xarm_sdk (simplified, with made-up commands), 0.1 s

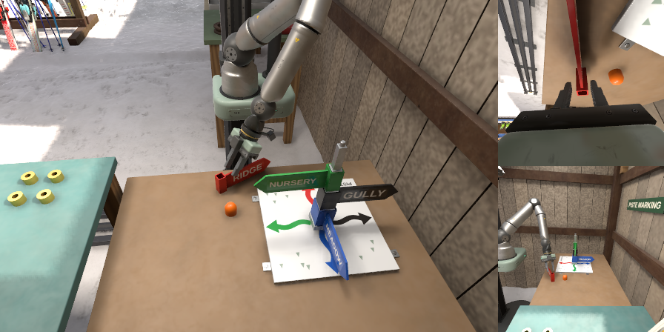R 411 -62 79, 24 -47 -85, 89 45 0, 36. Base. Camera 1100 -88 740, -72 9 -69, 11 99 1
arm.set_servo_cartesian([411.0, -62.1, 78.8, -180.0, 31.8, 117.1])
arm.set_gripper_position(276)
base.move(0.0, 0.0, 0.0)

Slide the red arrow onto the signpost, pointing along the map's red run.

arm.set_servo_cartesian([414.0, -66.0, 56.2, -180.0, 31.8, 117.0])
base.move(0.0, -0.1, 0.0)
